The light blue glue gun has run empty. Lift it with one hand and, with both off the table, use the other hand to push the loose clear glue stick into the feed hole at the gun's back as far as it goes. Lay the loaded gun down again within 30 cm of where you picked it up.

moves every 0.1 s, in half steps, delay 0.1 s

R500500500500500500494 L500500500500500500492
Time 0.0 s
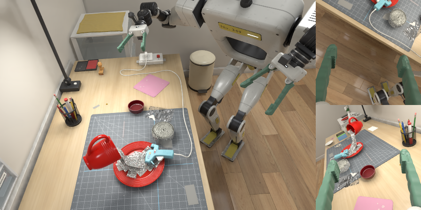C545 R457648502472523407407520532124e513667630 L578639393444582487462489592124e694562387

R499504493 L506502495501500502500
R498510484503498500476 L516506485501502504484e534526501
R498518471506498501500 L532512469502506509500e565548507
R495526458507498499500 L546518458503506513500e590584507
R495528453507496499483 L551522454504506515492e593614505
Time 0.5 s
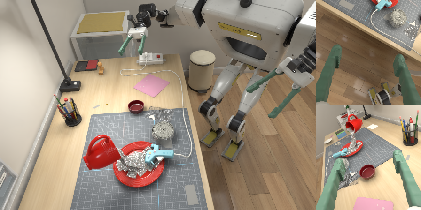C545 R457651498474525407407519531100e509666628 L583641388440579490466486593108e702568388

R494524461506498501500 L541522462503506513500e569614503
R496518473504498502500 L527516473500506510500e546600499
R497514480503498500500 L521514481501504507500
R497514480504498499500 L519516479501502507500
R497514477 L519516479501502507500
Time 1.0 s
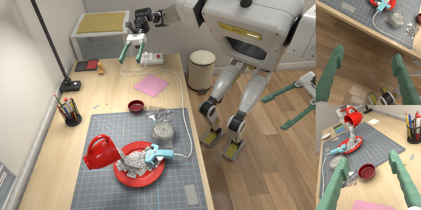C545 R455656489476530408406517530083e499663625 L593646380431572495473480594100e719599388

R497514477503500500482 L519518479502504509493
R496516473506498501500 L513526482499504511500e482648499
R497520467506498501500 L506536482497504515500e492626522
R494522464506498501500 L503542482498504517500e506604539
R494524461506496501473 L496544485498504517500e507588543
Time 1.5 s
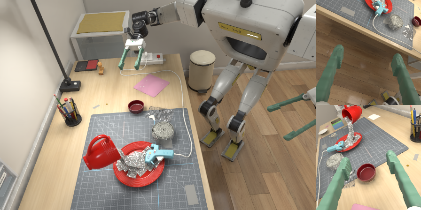C545 R455661481478534409406516529068e491658621 L596654375422563499480477595100e717639387

R495528455507496499500 L472546497495504517500e498568532
R494532451508496501475 L449548510493504513484e488558520
R493532452508496501500 L443542515493502511500
R493526459508496501500e457476465 L447530514495502507500
R495524465508496501500 L450524514495502504500
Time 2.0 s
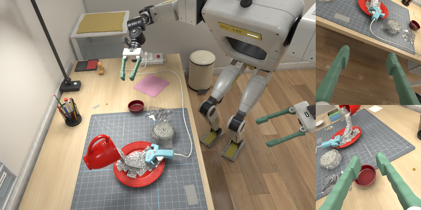C545 R453669468481541411404513527032e477651612 L586666376415552499487479597077e715657394

R494524467508496501493e477526452 L449522513494502502492
R494526461513494500500e479550435 L443522515496502501500
R495528458516492500500e478552421 L437524514494502499500
R496526457516492500500e478546412 L433524515493504498492
R496526460518492501500e476534409 L427524515493504495500
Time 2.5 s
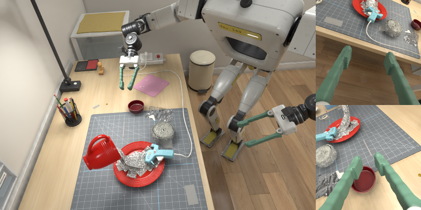C545 R451676458485550415403509522025e470658597 L570673380415552499489484598067e704662388

R496526463521490501500e472512410 L422522514495506494496
R496526463524490501500 L413524513494506492500
R496528460524490501500 L406526514493508488500
R496528460526488500500e464466413 L402526509492508483500
R495528458527488502500e464452416 L400524506492510483500
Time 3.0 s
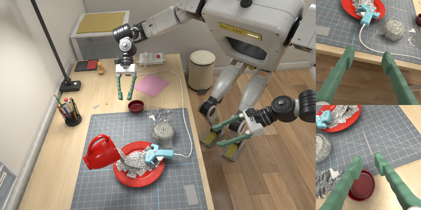C545 R450684446493567426401505514025e463661572 L546680383419559501495491599058e675670379

R494526461525490503500e471452416 L403520503493512482500e374466470
R496526463524490501500e478458418 L409520498492510481500e382448471
R494526464524490501500e483456418 L410518493491510479500e388436475
R495526465524490501500e488454418 L410518490494512477500e385424482
R497524464522490502500e493454418 L413514485494514477500e390412488
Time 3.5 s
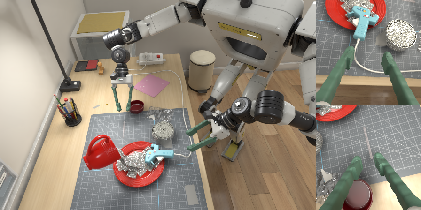C545 R449692436499582443400501504025e456649550 L520686383432573505505498600058e640660371

R497522467521490501500e497454423 L421514484494514477500e397406496
R496518473518492501500e500456433 L432510483495510481500e408410504
R498512481512494503500e502466455 L453506486497506487500e435436508
R498506488507498502500e500478474 L474502490498504491500e461462508
R499502496503500500500 L491500495e485486504
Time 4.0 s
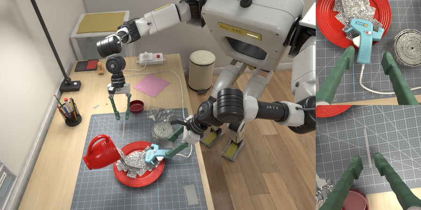C545 R448697428502590457400500496025e455638531 L502689379447584509516499599058e614637371

Le500496500
hold
hold
R502508499507500499497 L500506500500500500497
R502516499516500500494e507476458 L499510498500500500495e505498496
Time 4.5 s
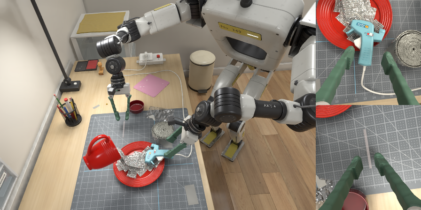C545 R447697428502591458400500497025e455636530 L501689379448585509516500599058e612635372

R502522496524498501500e513458436 L499518496
R500526497530498502500e520442420 L501520494
R500522497527500502500e524448424 L500524497
R497516500520500502500e522462441 L500524497
R498516501511500501500e515482470 L500524500
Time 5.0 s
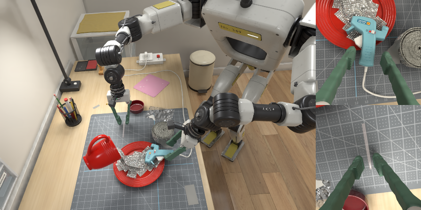C545 R448703427502598480400501496019e459626514 L501694378448585509516500599053e612637371

R498518501504500502500e505494491 L500522500
R500520500 L500518500
R500516500e498498501 L500510500
R501512502e498494504
R501512502500500500497e498496504
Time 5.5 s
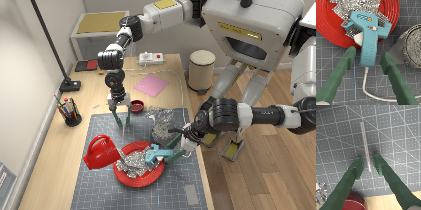C545 R448706427501598483400500495019e461623509 L501699378448585509516500599053e613639372

L499502498
R501512502500500500490 L499502498500500500460
R498512501500500500492 L499502498500500500460
R496510501500500500491 L499502498500500500460
L499502498500500500460
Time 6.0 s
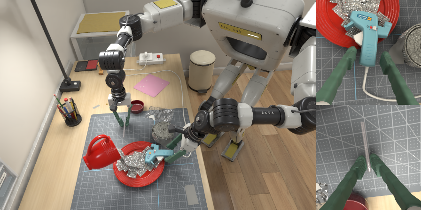C545 R448707427501598483400500495006e461622510 L501699378448585508516500599045e613640372

L497500500500500500461
hold
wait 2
L500500500
hold
hold
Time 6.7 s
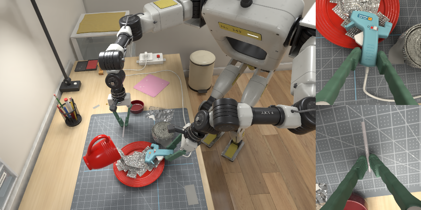C545 R448707427501598483400500495004e461622510 L501699378448585508516500599032e613639372

hold
R491502515e491492517 L498490501
R487494528e484480531 L498478504500498503500
R484492538e480478536 L498458514502496509500
R486492540e481478541 L502444524501494514500
R486496540e483478537 L502458534502492519500
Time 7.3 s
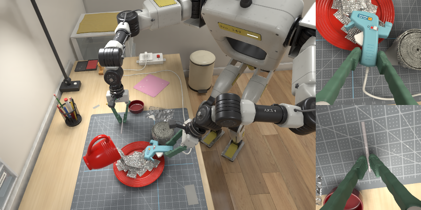C545 R445706433500598483400500495004e458618515 L501692380444582508514500599032e615639371

R486498540e486478540 L498482542504490525500
R484500538e488478536 L498498545504488527500
R484500538e489480537 L499500544504488527500
R486500540e489484534 L501498540504490525500
R486502540e490496539 L503500536503492520500
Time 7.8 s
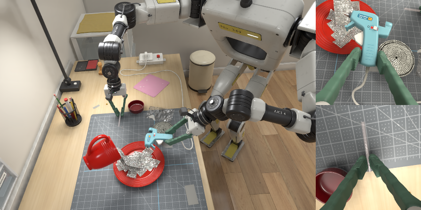C545 R441706444500598483400500495004e454612526 L501688391426568502503500600032e626650370

R484504538 L502502524502494516500
R486508537502500499510 L500502516502496509500
R492506522500500500509 L499500508501498504500
R498502507500500500500 L500500503
R500500500
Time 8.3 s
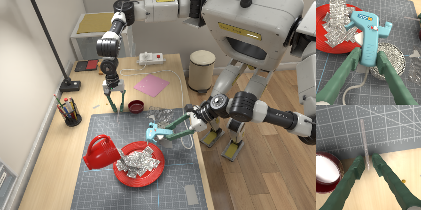C545 R438707452501598482400500495016e452612534 L501688396420560500499498600032e632658372

R500500497497500500500
R500500497486500498500
R500498497473500498500
R500498497466500499500
R500500497463500499500
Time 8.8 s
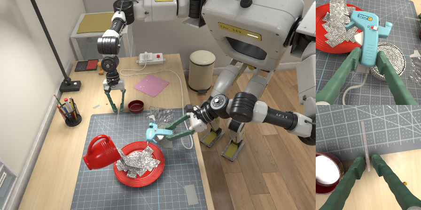C545 R438707452501595470400500495015e451615542 L501688396420560500499498600032e632658372

R501502494462500497500
R499506496465500498500
R500508497479500499500
hold
R499510496500500500493
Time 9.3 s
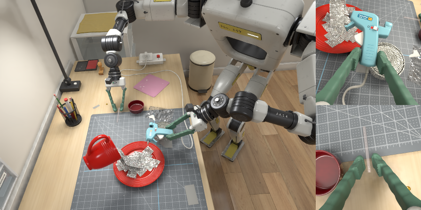C545 R438706451502584445400500496015e450622564 L501688397420560500499498600032e632658372

R500510497500500500493
R500510497500500500493
R496510498500500500489
R496508498
hold
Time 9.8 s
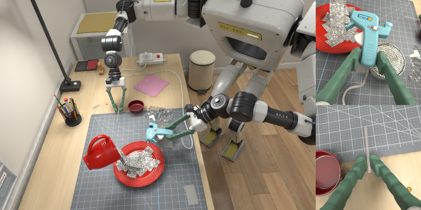C545 R438706451503584445400500495006e451622564 L501688396420560500499498600032e632658372

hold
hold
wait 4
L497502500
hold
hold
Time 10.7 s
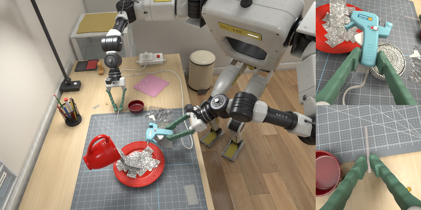C545 R438706451502584445400500496005e451623564 L501689396420560500499498600032e632658372

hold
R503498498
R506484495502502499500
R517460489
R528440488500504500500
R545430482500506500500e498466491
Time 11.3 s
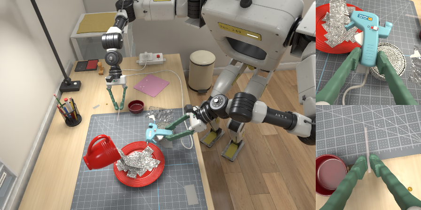C545 R441701449502584445400500497006e450621564 L501689396420560500499498600032e632658372

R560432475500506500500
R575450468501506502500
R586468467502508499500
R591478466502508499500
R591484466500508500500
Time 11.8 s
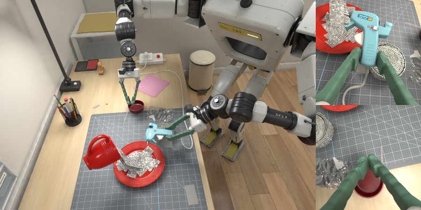C545 R460687442498584445400500504000e450614558 L501689396420560500499498600032e632658372

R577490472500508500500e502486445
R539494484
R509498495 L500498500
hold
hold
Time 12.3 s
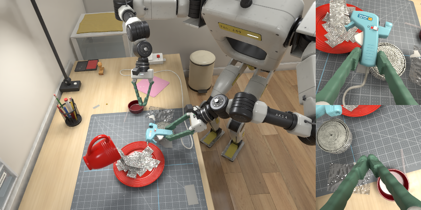C545 R473684437495584446400500509000e450612547 L501689396420560500499498600032e632658372

R490504500506500501518
R474508500512502498500
R456514499520504497500
R441522503529504498500 L500500500
R436528503530504496500
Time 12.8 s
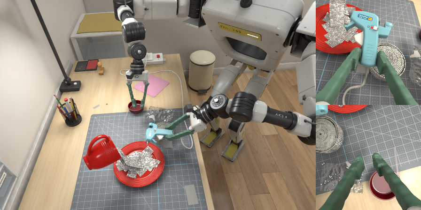C545 R465687437496590456401500510018e451610543 L501688396420560500499498600032e632658372

R437534502530504496500
R443546502529504498500e519486431
R451552503524504498500e520484433
R466540502516502500500e515492452
R480524501510500502500
